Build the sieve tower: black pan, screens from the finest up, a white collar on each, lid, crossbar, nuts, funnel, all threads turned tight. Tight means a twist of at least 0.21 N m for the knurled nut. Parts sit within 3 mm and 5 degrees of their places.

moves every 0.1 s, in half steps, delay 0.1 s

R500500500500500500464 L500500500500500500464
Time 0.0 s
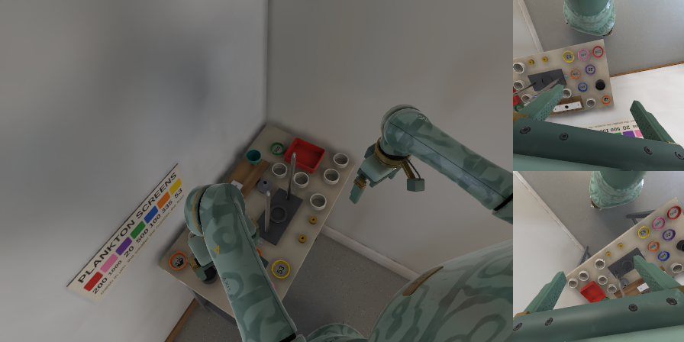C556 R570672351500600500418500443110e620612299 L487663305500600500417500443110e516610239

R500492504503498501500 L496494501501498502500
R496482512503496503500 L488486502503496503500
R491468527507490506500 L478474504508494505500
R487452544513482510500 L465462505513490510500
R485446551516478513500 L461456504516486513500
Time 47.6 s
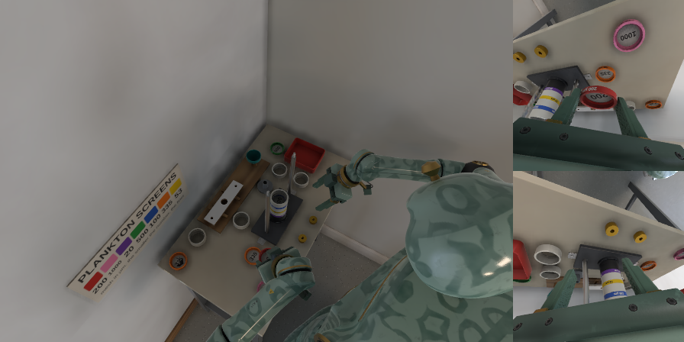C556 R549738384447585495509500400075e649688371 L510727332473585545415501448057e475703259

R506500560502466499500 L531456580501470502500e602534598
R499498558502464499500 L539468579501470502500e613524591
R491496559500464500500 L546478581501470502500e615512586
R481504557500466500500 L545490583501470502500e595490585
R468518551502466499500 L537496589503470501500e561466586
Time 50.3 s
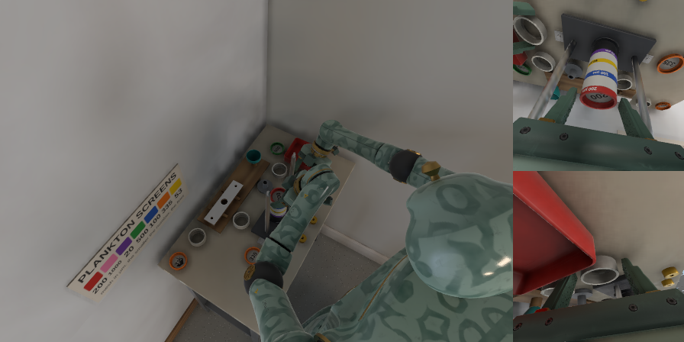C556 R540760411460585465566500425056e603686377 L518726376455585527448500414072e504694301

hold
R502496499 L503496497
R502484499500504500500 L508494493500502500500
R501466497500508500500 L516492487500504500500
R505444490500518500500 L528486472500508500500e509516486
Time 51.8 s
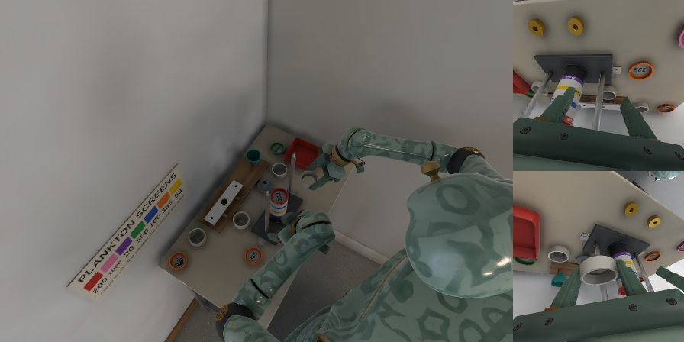C556 R542727390447585497505500400056e642684377 L516735350467585541423500437075e483702277

R487464449500536500500 L456554459500522500500e429476444
R479464450499536498500 L454554464500520500500e440476446
R468466450499534498500 L451554468500518500500e450474449
R455470455498534501500 L450548477500512500500
R442474462498536501500 L451542485
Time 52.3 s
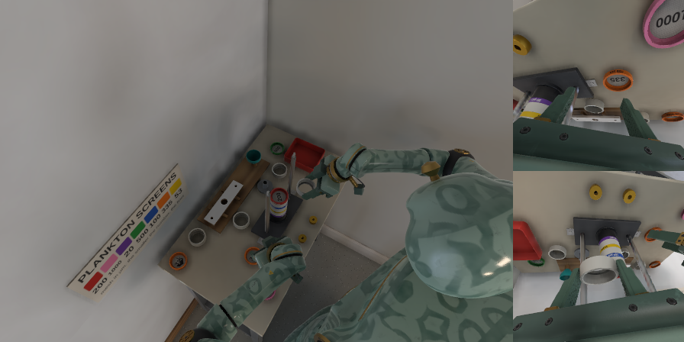C556 R535718377449585515472500404056e633687377 L503750341474584547413500451075e467696263

R430488480500534500500 L462530491
R421502496500532500500 L476516494
R438508505501524502500 L489506498
R462510508501514502500
R483506507500506500500
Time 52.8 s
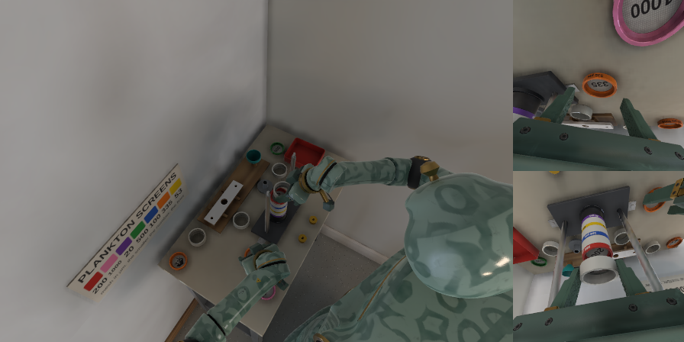C556 R518718376454585527449500414056e611692375 L497755339474585547413500451075e465694259

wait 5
R502500499
hold
hold
hold
R500514500 L503514497
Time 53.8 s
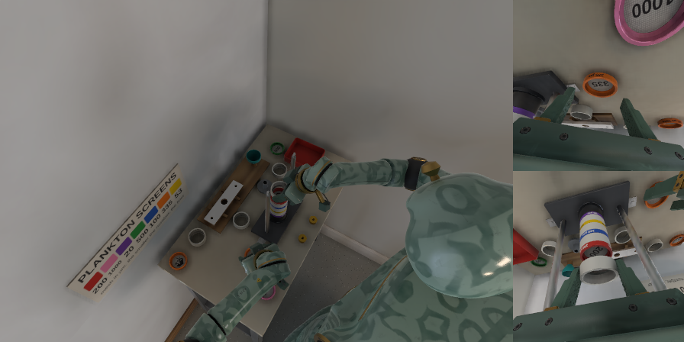C556 R517718376455585527449500414056e610692375 L497755340474585546413500451075e465694260

R498526501 L504526494
R499526503 L503526497
R500520500 L502520499500502500500
L499512498
hold
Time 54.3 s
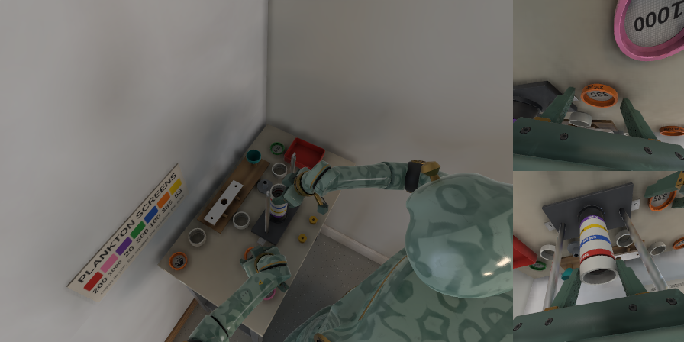C556 R517724376455585527449500414057e611694373 L498760339474585547413500451075e467696259

hold
R500500500
R500500500500500500516 L500498500500500500477
hold
hold
hold
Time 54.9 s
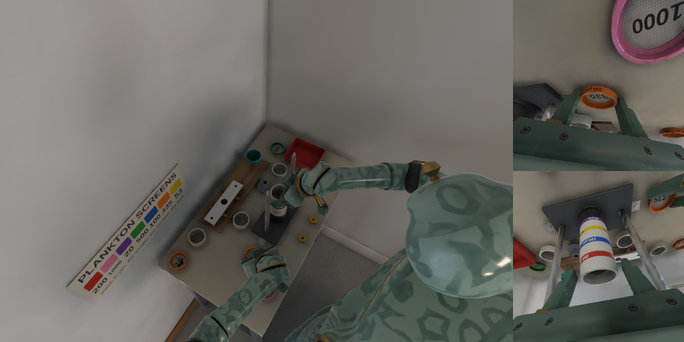C556 R517724376455585527449500414073e611694373 L497761339474585547413500451057e467696259

R504500499
R512502493
R526506484498500501500 L502498499
R548510475 L502484499
R566514470 L504468500e491490505
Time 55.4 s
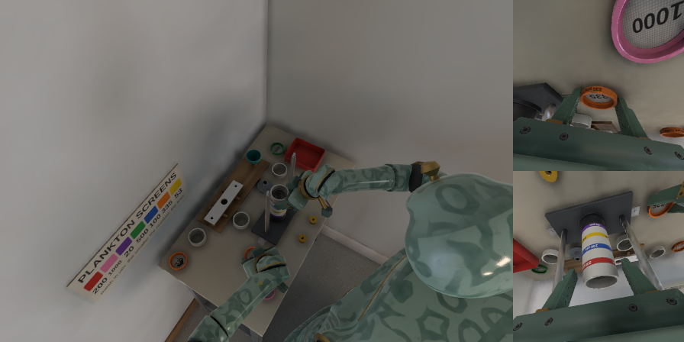C556 R523726373454585527449500414073e617695372 L497759339474585547413500452057e466695259

R567512480 L518446502e492490512
R558508501500498500500 L531426503e500496517
R547504531 L546418508498496501500e516508530
R535502557500498500500 L554418513498490501500e533518545
R532508576 L557422521500482500500e552526557
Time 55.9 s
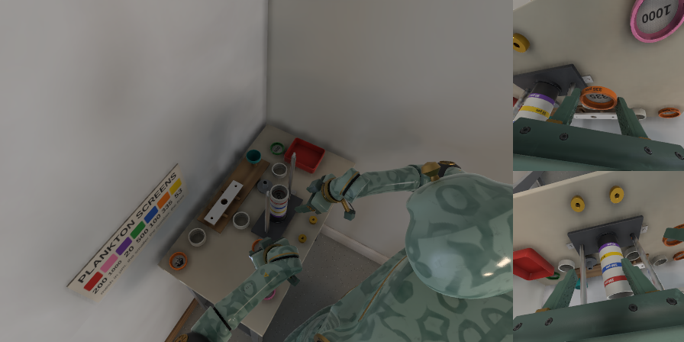C556 R537728377454585526450499413073e634692374 L507740340473585545414500449057e469696266

R531514586500498500500 L557424530500478500500
R522516590 L551428542500474500500
R508516593 L544430554500472500500
R493512593 L535438563501470502500
R482510591502502499500 L528440573501470504500e642520563
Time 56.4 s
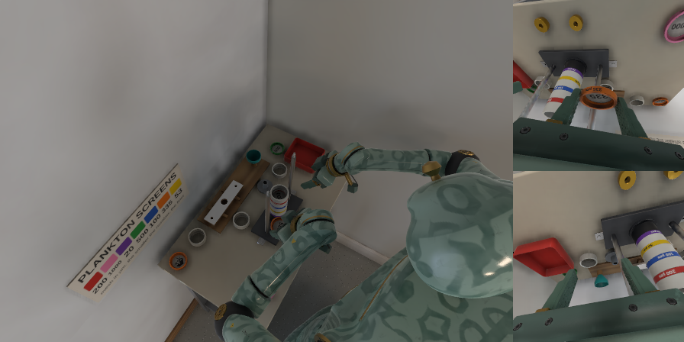C556 R541732402454585525451499413073e639686377 L520721353463585537429500429057e494703285

R475510589502504499500 L519448570501474502500e644510551
R472512588 L508458565501476502500e600484553
R469522581501502502500 L490478562501480504500e522460556
R467530571 L476496559503484501500
R474530549502502499500 L474504549503490501500
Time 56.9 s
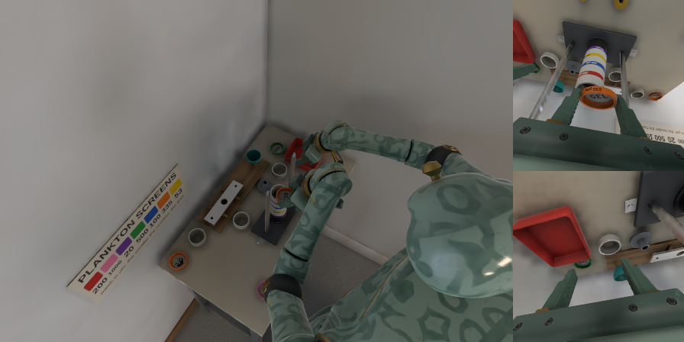C556 R534738425454585526449499414073e625685380 L520713371456585528446500416057e513698299

R483524524 L480504536503494501500
R494512507 L489502517
L495500504
L496498500500500500500
L497498499
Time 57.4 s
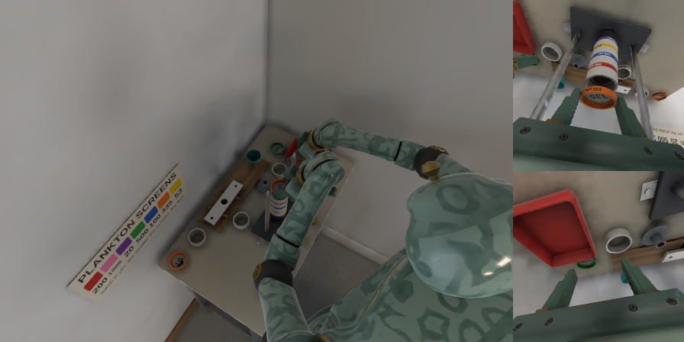C556 R532741429454585527449500414073e621686380 L518713376455585527449500414057e510694303

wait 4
R499498498
hold
hold
hold
L501512497
L503526497
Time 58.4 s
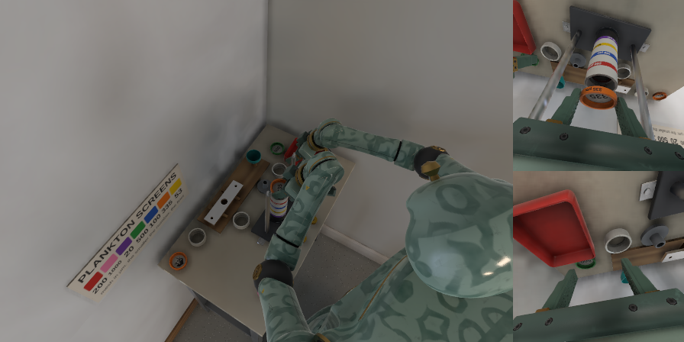C556 R532741428454585527449500414073e621686380 L518714376455585527449500414057e509694302

L503526497
L502518499
L500510500
hold
hold
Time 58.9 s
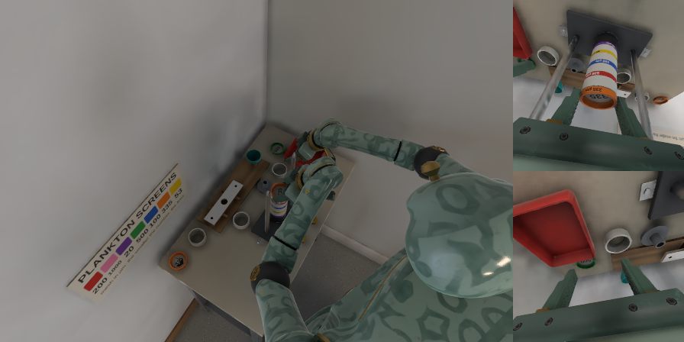C556 R532741428454585527449500414073e621686380 L518719376455585527449500414057e508695302

L499500498500500500515
hold
hold
hold
R500498500 L504500499
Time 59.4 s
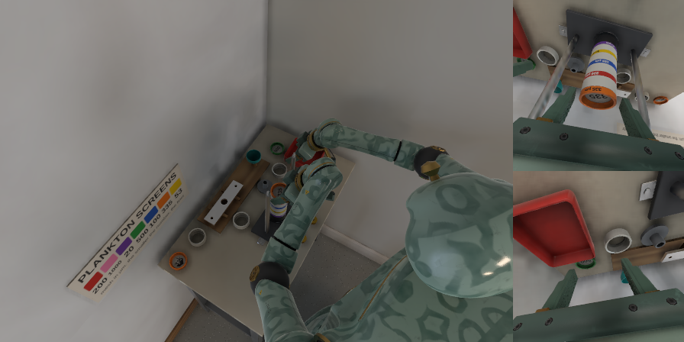C556 R532741428454585527449500414073e621686380 L518719376455585527449500414072e508695301

R500494500 L516504492500504500500e501504497
R500490500 L531512479500508500500e504514488
R500490500 L539528457500516500500e498530467
L541544435500524500500e483542446
R499502498 L517552423500530500500e450540432
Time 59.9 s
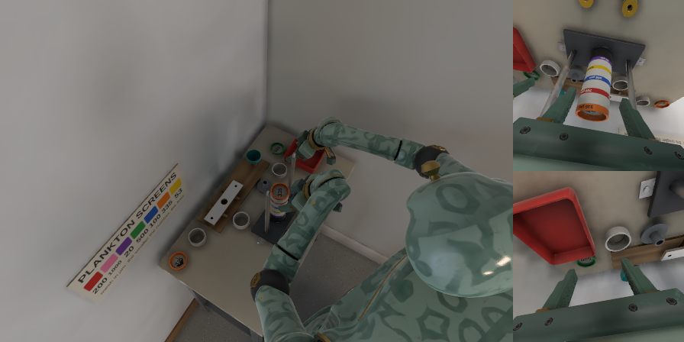C556 R532740429454585527449500414073e621685380 L526725367458585533439500421072e506701294

R499508498 L489552416500534500497e417526425
L459544422498536501500
R500502500 L435532431498538501500
R500500500 L418522448498538501500
L409518469497538499500e381442431
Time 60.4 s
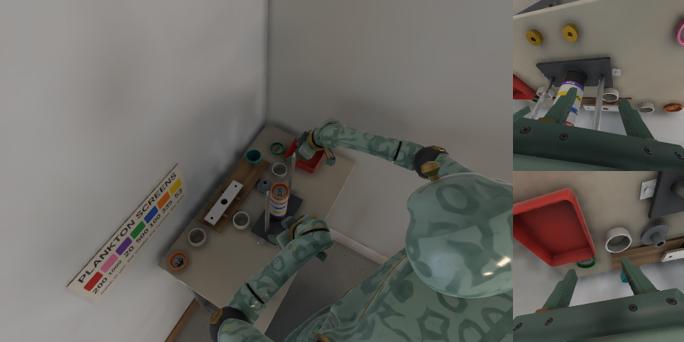C556 R532741429454585527449500414073e620686380 L514736348471584545416500446069e478700274

L405518498499536498500e399432445
L406518524500536500500
L417522552500534500500
L427528571500534500500
L443538580500530500500
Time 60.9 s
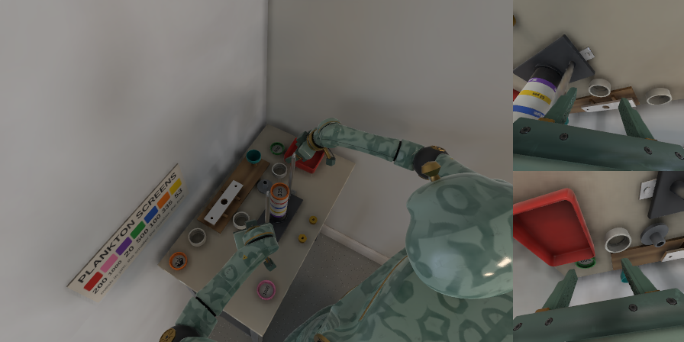C556 R532741429454585527449500414073e620686380 L491743357488585551403500477069e461686267

L460544580502526499500
L481540557502518499500
L497534531
L503520514501502502500
hold
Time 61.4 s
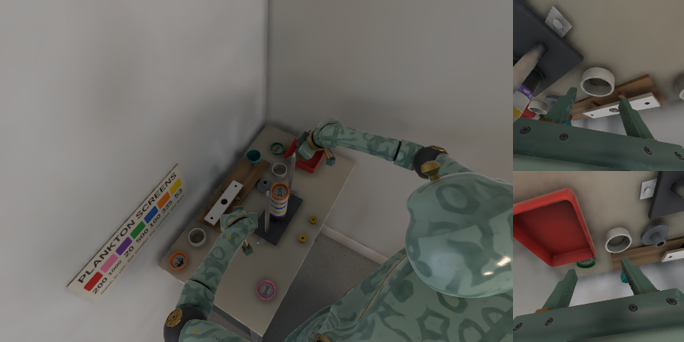C556 R532741429454585527449500414073e620686380 L486752370495585553400500491069e464687275

L502500499500500500500
hold
L500498500
R500496500
Re504508505 L500496500e490502502
Re505514509 Le486508501
Re509520512 Le485516499
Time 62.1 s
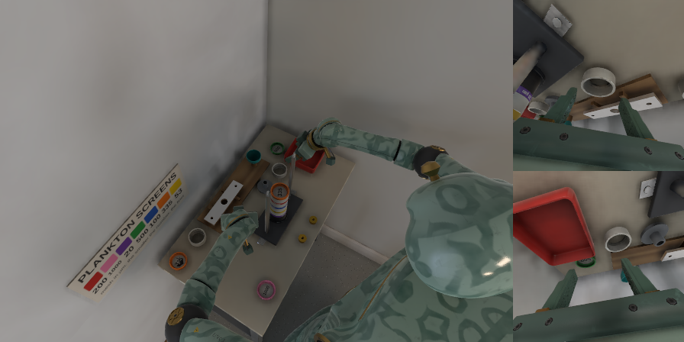C556 R532741429454585527449500414073e621687381 L486752370495585553400500491069e463687275

Re509520512 L500496500e485520499
R501496497e508524514 Le483524500
Re508526516 Le482524503
Re507528517 Le480526504
Re505528518 Le481528505
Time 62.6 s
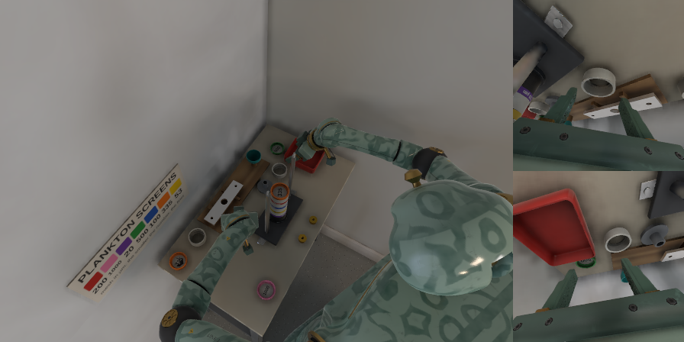C556 R532741429455585527449500414073e623694385 L486752370495585553400500491069e458694276

R500498500e505528519 Le481528505
Re505526518 Le481528507
Re503526518 L502500499e483526507
R500500500e501522514 Le486522508
Re501518513 Le488520507
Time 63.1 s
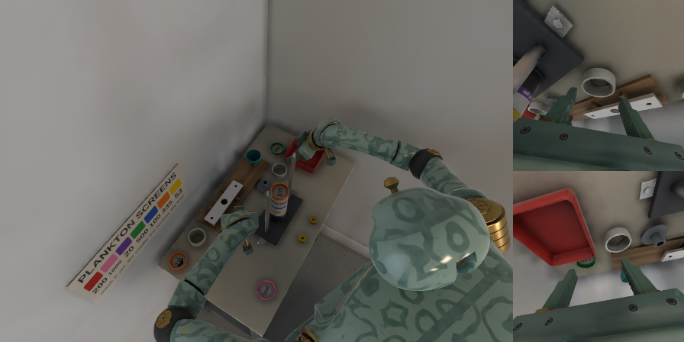C556 R532741429454585527448500414073e625701389 L486752370495585553400500491069e453701277

R502500499e502514510 L500500500e491514505
Re500510506 Le495510504
R499500498
R499500498 L502500499
hold
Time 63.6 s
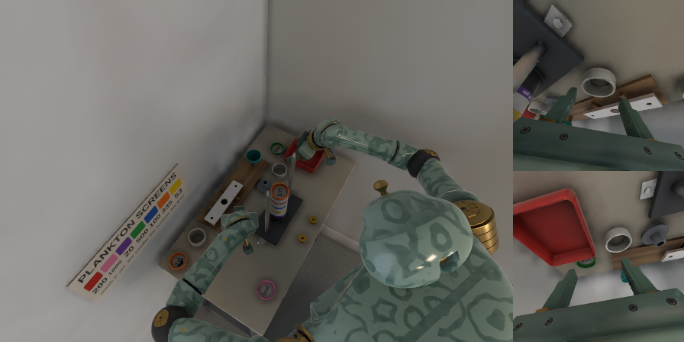C556 R532740429454585528448500414073e625704391 L486752370495585553400500491069e452703278

hold
hold
R499500498500498500500
R492502495500488500500
R484504493500476500500
R482508492500468500500
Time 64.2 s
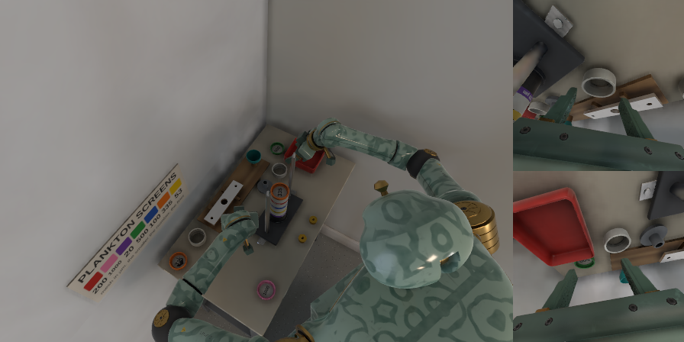C556 R530741428453585524454500411073e624704391 L486752370495585553400500491069e452703278

R484510491500466500500
R486510491500464500500
R487508488500462500500
R489508489500462500500
R490508491500464500500
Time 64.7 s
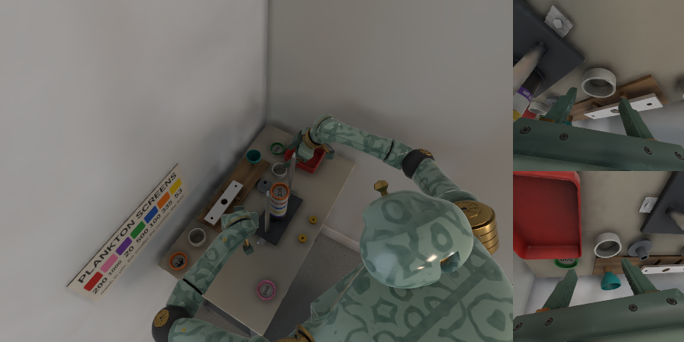C556 R526744426448585507487500401073e620704391 L486752370495585553400500491069e452703278

R487510490500464500500
R489510489500464500500
R489510489500464500500
R490512491500464500500
R491516493500464500500
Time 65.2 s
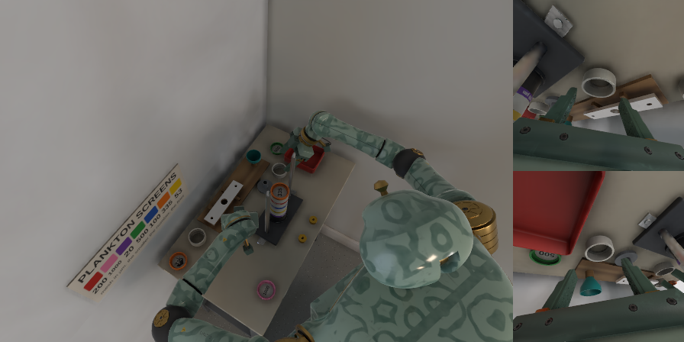C556 R523747423448585488521499402073e612704391 L486752370495585553400500491069e452703278

R492518495502464499500
R492518495502468499500
R493518494500476500500
R497512497500488500500
hold
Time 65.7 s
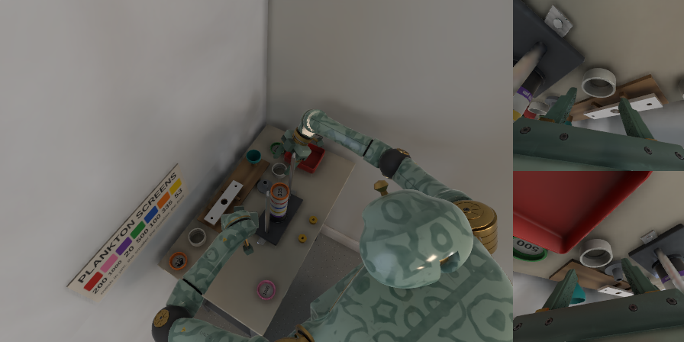C556 R521752422454585474548499412073e602703391 L486752370495585553400500491069e452703278

hold
R499518498
R497536499
R498536501
R500526500
